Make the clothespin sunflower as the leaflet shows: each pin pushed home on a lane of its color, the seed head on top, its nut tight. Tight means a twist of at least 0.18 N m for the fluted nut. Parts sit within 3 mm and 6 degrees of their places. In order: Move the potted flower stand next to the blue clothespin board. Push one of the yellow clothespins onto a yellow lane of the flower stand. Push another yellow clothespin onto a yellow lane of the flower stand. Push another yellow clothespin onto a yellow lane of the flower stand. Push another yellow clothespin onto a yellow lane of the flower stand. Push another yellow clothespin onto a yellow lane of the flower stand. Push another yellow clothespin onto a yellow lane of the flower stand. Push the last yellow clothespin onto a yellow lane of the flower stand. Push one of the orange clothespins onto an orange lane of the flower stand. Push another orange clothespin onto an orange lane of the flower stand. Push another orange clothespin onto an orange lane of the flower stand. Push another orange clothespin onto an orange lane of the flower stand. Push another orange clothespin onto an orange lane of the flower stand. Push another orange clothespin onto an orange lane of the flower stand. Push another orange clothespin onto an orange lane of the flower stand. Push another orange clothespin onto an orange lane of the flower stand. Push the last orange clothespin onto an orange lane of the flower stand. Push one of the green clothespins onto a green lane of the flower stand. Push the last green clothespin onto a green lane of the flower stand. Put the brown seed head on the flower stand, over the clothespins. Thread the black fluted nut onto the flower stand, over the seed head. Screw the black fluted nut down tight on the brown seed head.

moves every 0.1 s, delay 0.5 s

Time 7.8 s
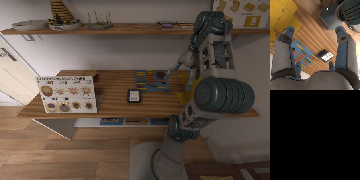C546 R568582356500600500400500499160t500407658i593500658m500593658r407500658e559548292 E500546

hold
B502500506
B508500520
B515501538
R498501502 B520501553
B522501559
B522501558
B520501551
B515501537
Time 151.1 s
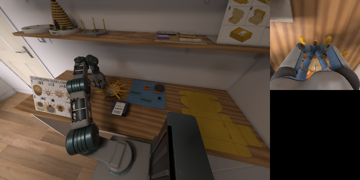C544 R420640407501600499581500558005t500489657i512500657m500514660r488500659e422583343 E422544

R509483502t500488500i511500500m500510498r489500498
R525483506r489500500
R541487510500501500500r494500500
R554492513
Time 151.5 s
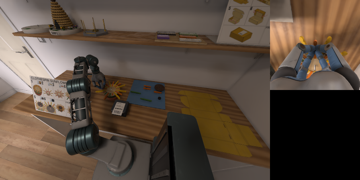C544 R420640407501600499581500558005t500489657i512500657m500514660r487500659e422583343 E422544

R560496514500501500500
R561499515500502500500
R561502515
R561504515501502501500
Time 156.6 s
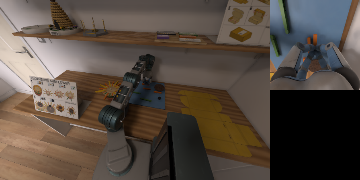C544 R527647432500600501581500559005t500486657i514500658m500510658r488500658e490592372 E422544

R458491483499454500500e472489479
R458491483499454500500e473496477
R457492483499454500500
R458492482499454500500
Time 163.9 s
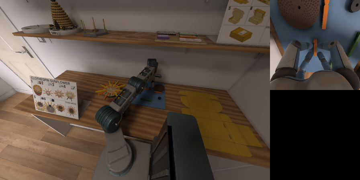C544 R533654426500600500415500447028t500477657i524500657m500524657r476500658e501598365 E422544

R500501500t500505500i495500500m500496500
Rt500505500i495500500m500496500r505500500
Rt500505500i495500500m500496500r505500500
Rt500505500i495500500m500496500r506500500
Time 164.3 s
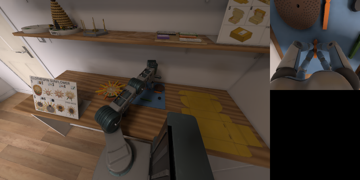C544 R533658426500600500415500447020t500481657i519500657m500520657r482500658e501600365 E422544

Rt500505500i494500500m500501500r501500500
Rt500506500i494500500r501500499
Rt500504498i495500498m500495498r507500497
Rt500509495i487500493m500487495r515500493
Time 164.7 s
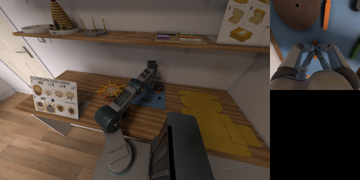C544 R533658426500600500415500447010t500487657i514500658m500516657r488500658e501602365 E422544

Rt500514492i480500488m500480491r522500489
Rt500515492i479500487m500478489r524500487
hold
Rt500515491r524500486
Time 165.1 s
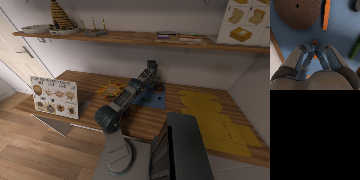C544 R533658426500600500415500447007t500489659i511500659m500516658r488500659e501602365 E422544

R499502500
R499493500
R497482499
R489477497500498499500t500514492m500483490
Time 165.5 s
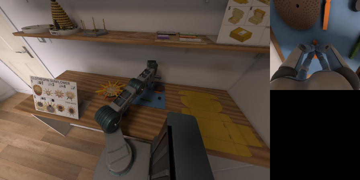C544 R533658426500600501415500447006t500490659i511500659m500515658r488500660e501601365 E422544

R479478494500496500500
R463482490499493500500
R451484486499490500500
R443484483500488501500
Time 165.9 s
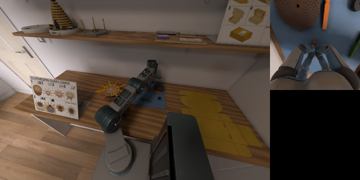C544 R533656426499600500415500447001t500491658i509500658m500511657r491500659e501600365 E422544

R441484482500487501500
R441484482499487501500t500508496i489500494m500491495r513500493
R441485484499487501500t500504498i495500497m500497498r507500496
R446489485499489501500t500504498
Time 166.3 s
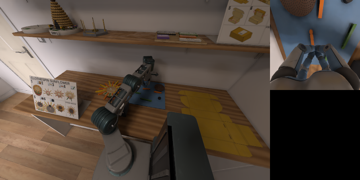C544 R521647423500600500420500440001t500491658i509500658m500511657r491500659e494591362 E422544

R453494486499492501500t500504498i495500497r507500496
R467501490m500496498r507500496
R481507494
R492507498t500504497
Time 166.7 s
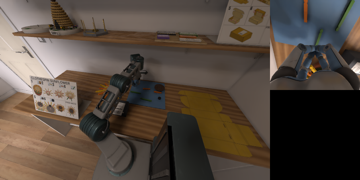C544 R496640415499600501432500426002t500490658i510500658m500511657r490500659e477584353 E422544

Rr507500496
Ri495500497
R499500500t500504498
R499499500t500503498r506500497
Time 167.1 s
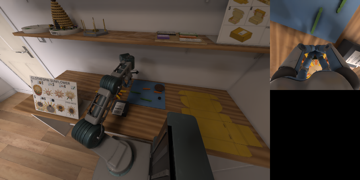C544 R478639410499600500440499420004t500489658i511500658m500512657r490500659e465582346 E422544

R500492500
R505485501
R518489505500501500500t500502500i497500500m500496500r502500499
R533498509500503500500e518497510
R549507514500508500500m500496500e527507515
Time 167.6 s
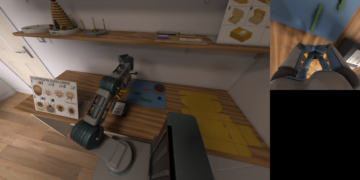C544 R477640410498600500440499420004t500489658i511500658m500512657r490500658e465582346 E422544

R559512517500512500500t500503499m500494499e533514519
R564515518500514499500t500502498i495500496m500494497r505500497
R564516518501514499500t500502497i494500495m500494496r506500496
R561516517501513499500i494500496m500494496
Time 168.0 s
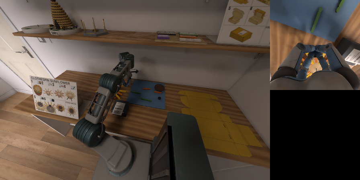C544 R480636411499600500439499421005t500489658i511500658m500512657r489500658e467578347 E422544

R558515516501512499500
R547515514501510499500
R534516510501506499500
R518518506501503499500
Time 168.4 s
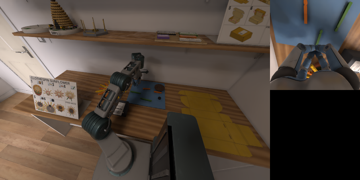C544 R504640418499600499428498431004t500489658i511500659m500511659r488500659e480582355 E422544

R507519503
R501513501r505500497
hold
hold
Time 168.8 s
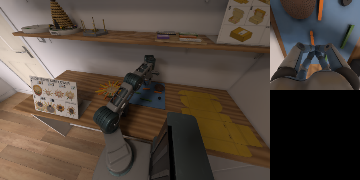C544 R528647424499600499417499445004t500488657i511500658m500511658r489500658e497589363 E422544

Rm500495497
Rr505500498
R500502500t500503499
R501505500i495500497
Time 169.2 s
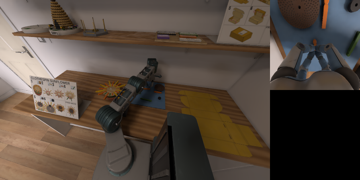C544 R533654426500600500415500447004t500488657i511500658m500511658r489500658e501597365 E422544

R501505500
R501505499
R500504499
R499504500
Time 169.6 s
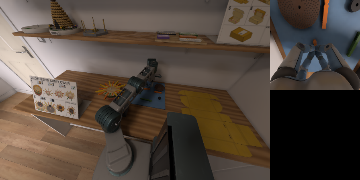C544 R533654426500600500415500447004t500488657i511500658m500511658r489500657e501598365 E422544

R499505501
R499505500
hold
R500500500
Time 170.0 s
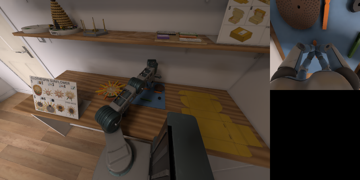C544 R533656426500600500415500447003t500489657i511500657m500511657r489500658e501600365 E422544

hold
hold
R500500500
Rr504500498
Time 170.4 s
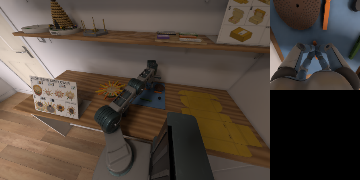C544 R533658426500600500415500447003t500489657i511500657m500511657r489500658e501601365 E422544

Rt500502499m500496498
Rt500501499i497500498m500497498r503500498
R500499500t500496500i503500499m500502499r497500499
R500497500t500491501i510500500m500508500r490500500
R500495500t500489500i512500500m500510500r488500500
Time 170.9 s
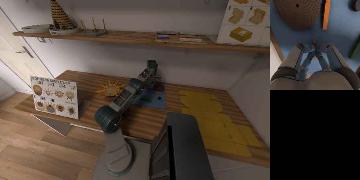C544 R533658426500600500415500447004t500489657i511500657m500511657r489500658e501601365 E422544

R500494500t500492501
R500495500t500497500i505500500r495500500
R501495499i501500500r499500500
R501496499t500501500i499500500r501500500
R500497499m500499500
Rt500501500
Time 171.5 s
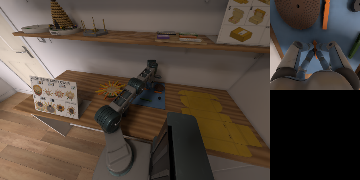C544 R533656426500600500415500447020t500479657i520500657m500519657r480500657e501600365 E422544

R500499500i499500500r501500500
hold
Rr501500500
R499501500499497500500t500501500i499500500r501500500
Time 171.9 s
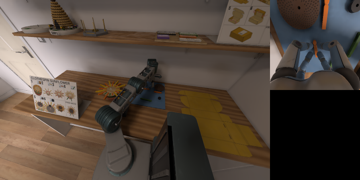C544 R533654426500600500415500447025t500478657i523500657m500522657r477500657e501598365 E422544

R497502500499489499500r501500500
R496504500500486499500
R497507500500491500500
R500508500
